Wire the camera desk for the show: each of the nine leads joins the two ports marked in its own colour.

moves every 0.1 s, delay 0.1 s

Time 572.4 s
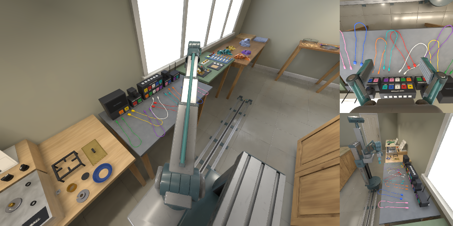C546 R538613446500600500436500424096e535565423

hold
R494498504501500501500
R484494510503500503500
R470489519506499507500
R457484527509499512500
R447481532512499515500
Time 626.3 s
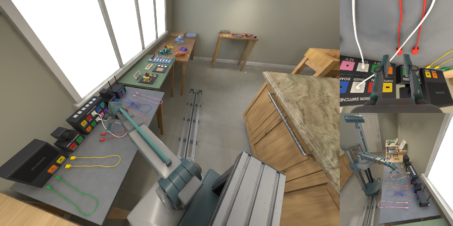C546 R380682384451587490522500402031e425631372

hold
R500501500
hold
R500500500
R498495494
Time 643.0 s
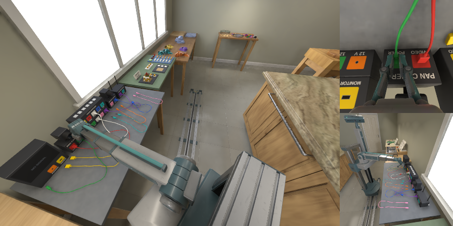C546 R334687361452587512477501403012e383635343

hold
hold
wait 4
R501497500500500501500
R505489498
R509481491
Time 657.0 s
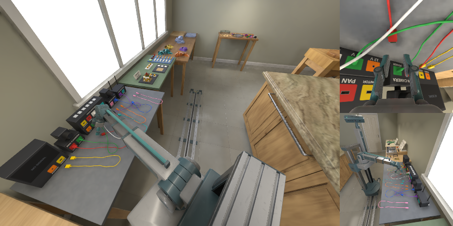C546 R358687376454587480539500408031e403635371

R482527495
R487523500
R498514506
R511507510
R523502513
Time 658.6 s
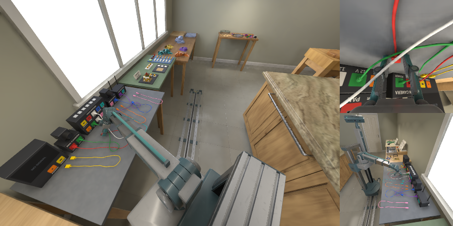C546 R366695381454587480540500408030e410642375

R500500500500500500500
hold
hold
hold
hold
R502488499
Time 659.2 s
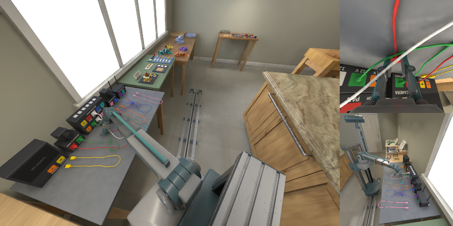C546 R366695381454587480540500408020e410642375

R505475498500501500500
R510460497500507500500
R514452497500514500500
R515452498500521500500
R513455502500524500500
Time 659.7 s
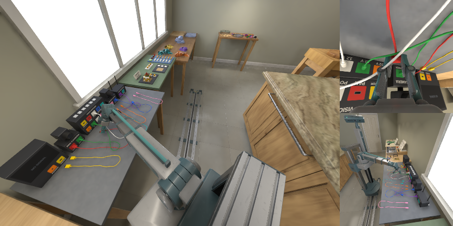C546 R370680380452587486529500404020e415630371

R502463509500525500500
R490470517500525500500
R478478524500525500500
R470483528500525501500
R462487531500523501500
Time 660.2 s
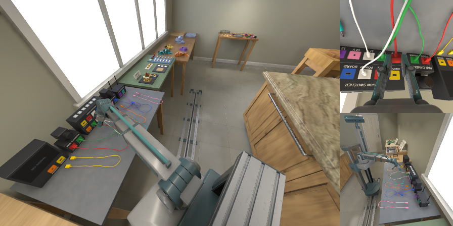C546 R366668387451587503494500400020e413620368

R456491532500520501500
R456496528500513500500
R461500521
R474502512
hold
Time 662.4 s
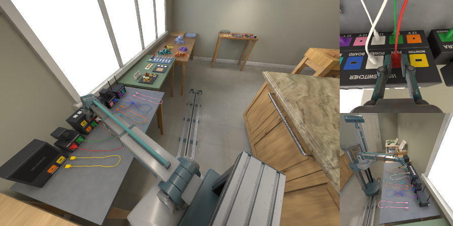C546 R343668399454588512475500403020e388619377

R498500501
R499500500
hold
R498500500
hold
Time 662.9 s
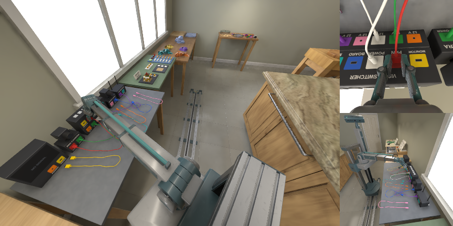C546 R344668399452587512475500403020e390619376

hold
R500500500500500500500
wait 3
R499500500500500500510
R499500500500500500508
hold
R500500500
hold
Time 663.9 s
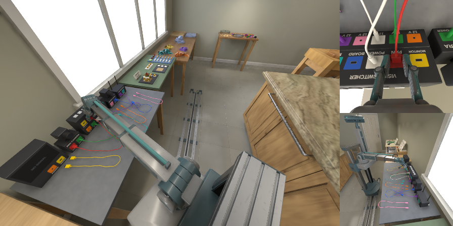C546 R343668399452587512475500403028e390619376

R500500500
R501496500500500501500
R507488500
R515480504
R526477515500502500500
R534481530500504500500
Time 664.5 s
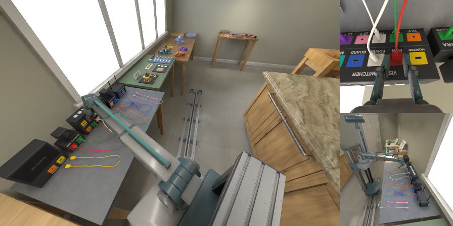C546 R346664399451586513475500403028e394615377

R539492545500506500500
R540502555500508500500
R539510561500509500500
R539515562500511500500
R538519562500512500500
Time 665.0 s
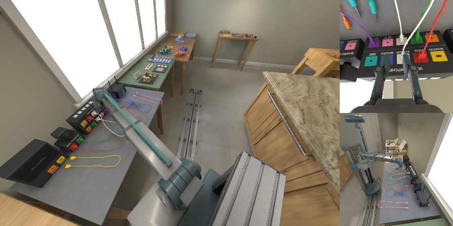C546 R361662419453586517466500406028e407615393

R538523561501512499500
R537526560501512499500
R536529559501511499500
R535532558500510500500
R532532554500509500500
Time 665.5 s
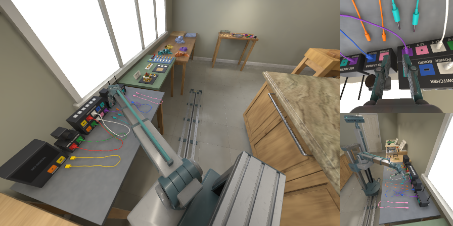C546 R376672443456587525451500413028e417624411

R525531546500507500500
R516525533
R508516519
hold
hold
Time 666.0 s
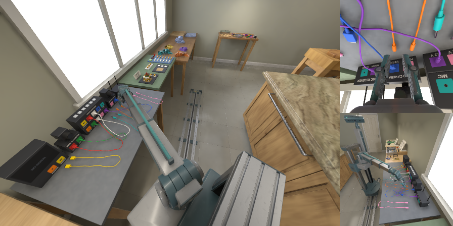C546 R384683459458586528445500417028e422632422

hold
R496508502
R493516505
R488526508500501499500
R487530510
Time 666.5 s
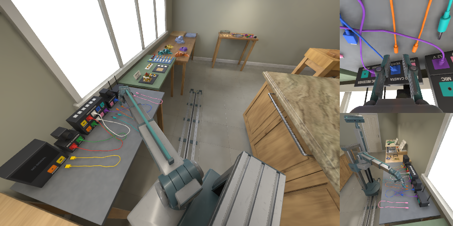C546 R383686460458586528445500417028e420636423

R487528509
R490521507
R494513504
hold
hold
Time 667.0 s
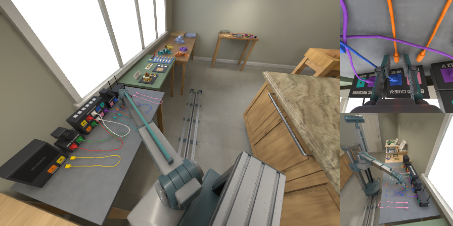C546 R379695463459587528444500417028e416643426

hold
R500500500500500500472
hold
hold
hold
hold
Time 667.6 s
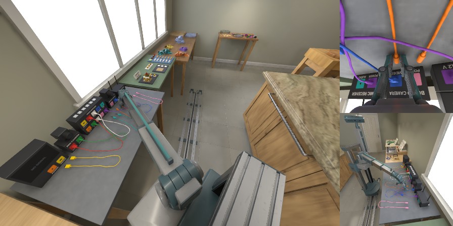C546 R379695463459587528444500417012e416643426

hold
R500497500
R502487499
R503474496
R502458489500499500500
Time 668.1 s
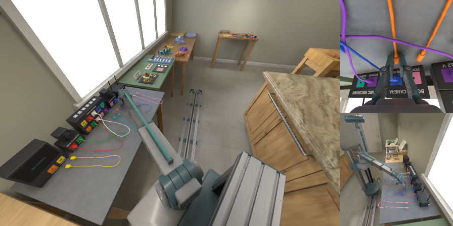C546 R379692463459587528444501417012e416640426

R499447480500497500500
R494442469500495500500
R489444460500494500500
R486452450500494500500
R485461443500494500500
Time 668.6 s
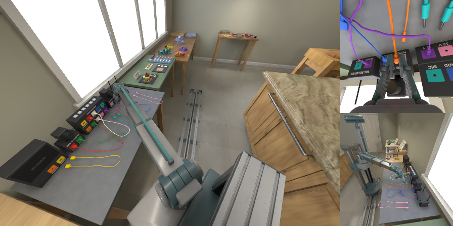C546 R377670450458587526449501414012e415621415

R486474436500493501500
R487486432500492501500
R487494430500492501500
R488498429500492500500
R488500428500492500500
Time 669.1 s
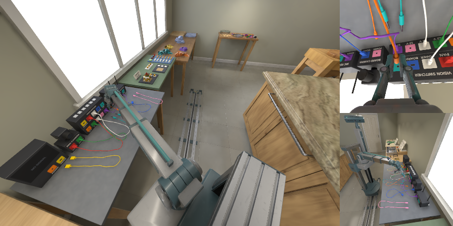C546 R372663423455586522458501409012e414616392

R488500427499492500500
R488501428499492500500
R488501429499492500500
R486505432500492500500
R484511437500493500500
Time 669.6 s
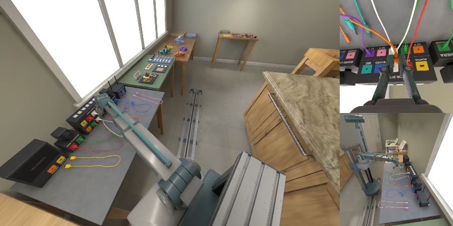C546 R367664394453587517468501405012e412616368

R479524453500494500500
R473537470499495500500
R467547489499495500500
R462551501499496500500
R462542507500497500500
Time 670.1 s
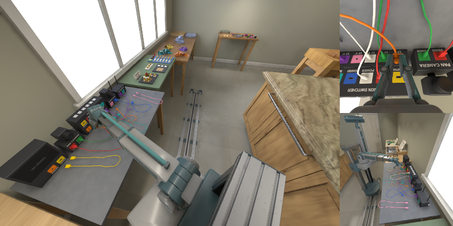C546 R356678382452587513476500403012e403628360

R466530508
R477515506
R488507503
hold
hold
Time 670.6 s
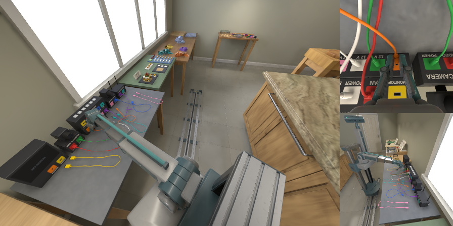C546 R347686384452587512477501403012e394635362

hold
R496501501
R491502503
R488502503
R487502504
R487501503
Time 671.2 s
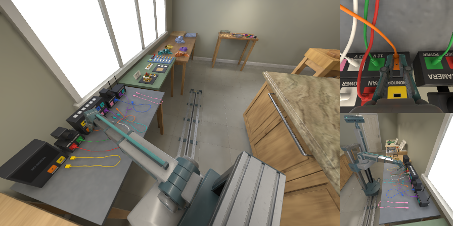C546 R343687385452587512477501403012e391635363

R487500503
R487500503
R487500503
R487500503
R488500503500500501500
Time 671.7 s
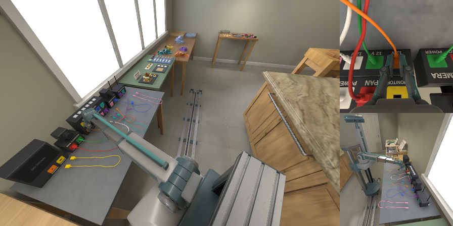C546 R340687386453587512477501403012e387635365

hold
hold
R494500502
R498500501
R499500500
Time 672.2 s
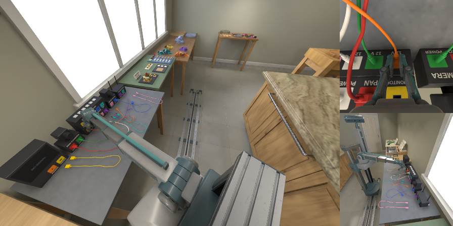C546 R340687385453588511477500403012e387635365

R499500500
hold
hold
R500500500500500500500
hold
hold
R499500500
R499500500500500500511
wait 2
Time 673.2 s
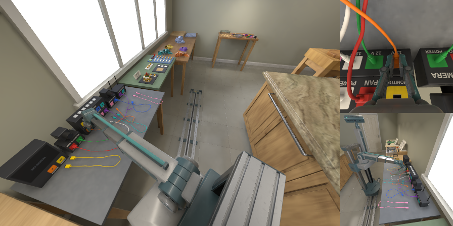C546 R340687385452587512477501403011e388635365

hold
hold
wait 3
R502496499
R507488498
R513476497
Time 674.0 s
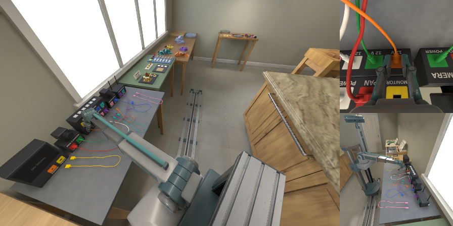C546 R340686385452587512477501403023e388634364

R522461495500501501500
R529451496
R535446501
R538451512500502500500
R538465529
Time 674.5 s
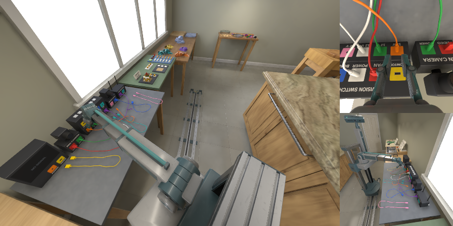C546 R350669385452587512476500403023e399619363

R537480544500502500500
R534494556500502500500
R532504562500503500500
R530508564
R530510565500503500500
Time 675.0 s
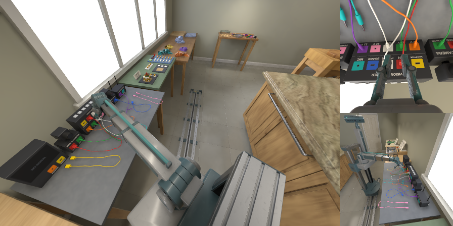C546 R365663404452587514473500404023e410616381

R530510565500503500500
R530510565500503500500
R530510565500503500500
R530510565500503500500
R530510565500503500500
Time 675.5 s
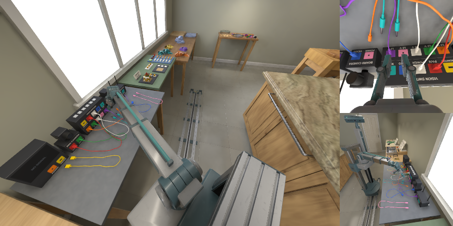C546 R377667430452587515469500405023e420619404

R530510565500503500500
R530510565501503499500
R530510565501503500500
R530510565501503500500
R530510565500503500500
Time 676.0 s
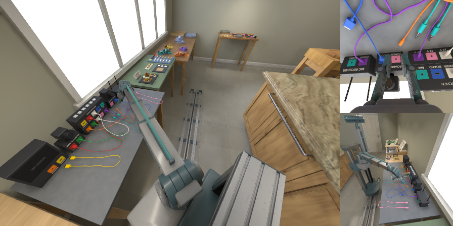C546 R389671457453587517465500406023e429623428

R530510565500503500500
R530510565
R530510566500503500500
R530510565
R530510565500503500500
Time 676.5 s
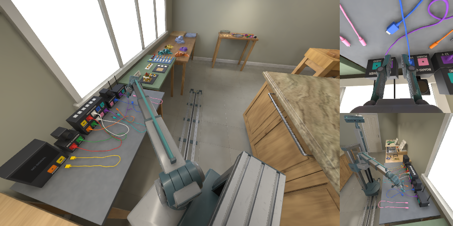C546 R401675484454587519462500408023e438626452

R530510565
R529510564501502500500
R526512559
R520514549
R512514535
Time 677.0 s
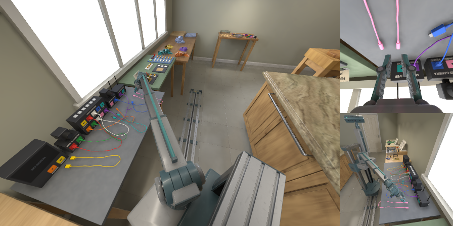C546 R412680509454586520460500408023e447630476

hold
R502504508
hold
hold
R500500500
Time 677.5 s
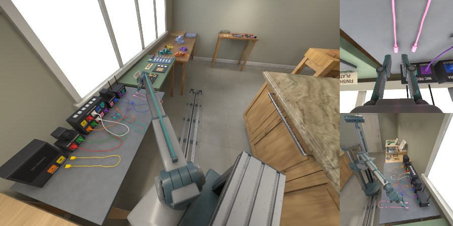C546 R414683516454586520460500409023e448632481

R500501500
R497507502
R492515504500501499500
R487524506
R484529507
R486528507
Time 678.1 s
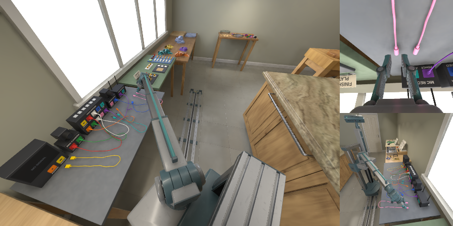C546 R411689518455587521459501409023e444638482

R489523506
R493515504
hold
hold
hold
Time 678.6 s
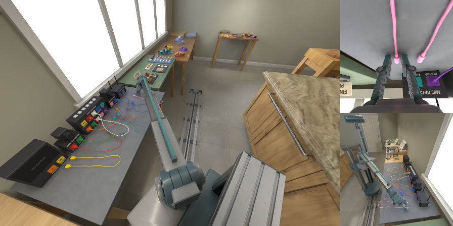C546 R408695519455587521459501409023e442643484

hold
R500500500500500500477
hold
hold
hold
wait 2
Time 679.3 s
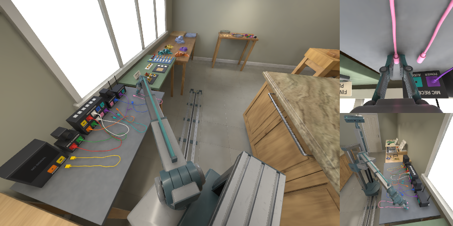C546 R408695519455587521459501409012e442643484

R500495499
R501484497
R500473491
R494466479500499500500
R485468465499497500500
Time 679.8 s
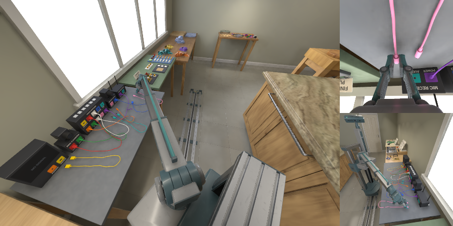C546 R408688517455587521459501409012e442637481

R475477451500496500500
R468485443500495500500
R465491438500494500500
R463493436500493500500
R464494436499493500500
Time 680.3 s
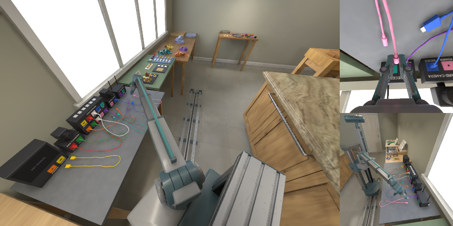C546 R396681495454587518465501406012e432631462

R463494436499493500500
R463494437499494500500
R463495438500494500500
R464498441500495501500
R466502449500495501500
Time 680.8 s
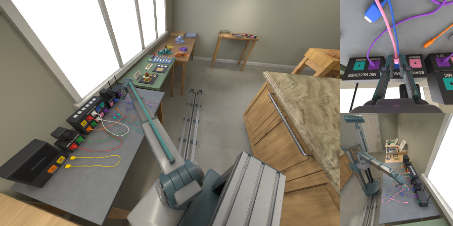C546 R381679469453587513474500404012e420629440

R469510466
R470516483
R469518497500499500500
R471515504
R480509505
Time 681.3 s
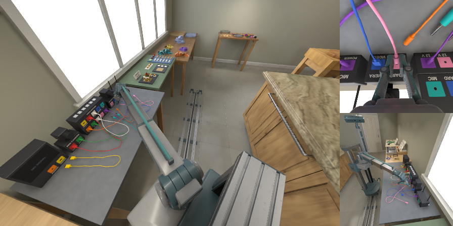C546 R368685461452587512477500403012e410634433

hold
hold
hold
R496502501
R491504502
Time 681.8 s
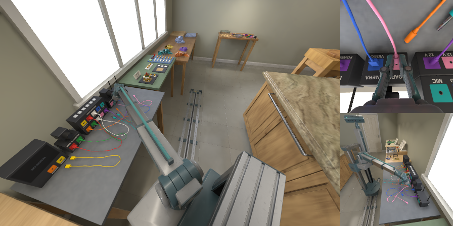C546 R366686462452587512477500403012e407635434

R488504503
R487502503
R488501503
R488500503
R488500503
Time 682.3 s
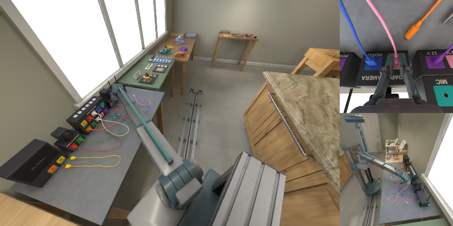C546 R361687463452587512477500403012e402636435

R486500503
R486500503
R486500504
R489500503
R490500503
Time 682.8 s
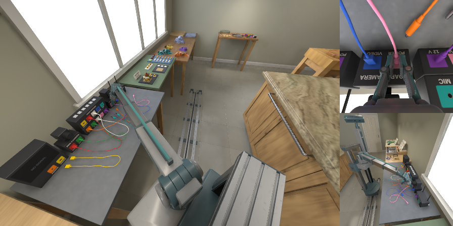C546 R359687463453588511477500403012e400636436

R494500502
R498500501
R499500500
hold
hold
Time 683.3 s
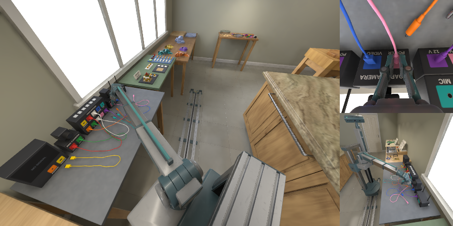C546 R360687463452587512476500403012e401636436

R500500500500500500500
hold
hold
R499500500
R499500500500500500519
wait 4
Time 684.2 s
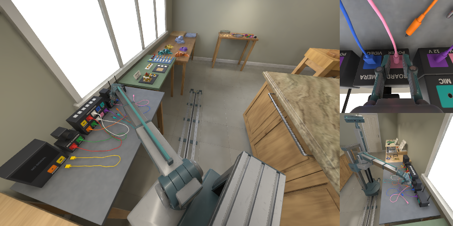C546 R359687463452587512476500403031e401636436

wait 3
R502496499
R506488497
R510476492500499500500
R511463481
R509455468500498501500
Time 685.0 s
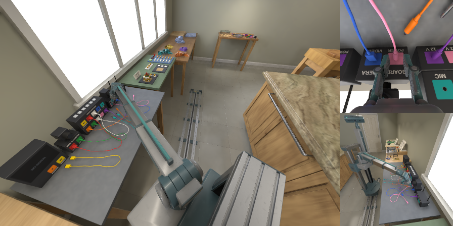C546 R362681461452587512477500403031e403630434

R502455455500497500500
R496460445500497500500
R490469438500496500500
R489477434500496500500
R487486431500495500500
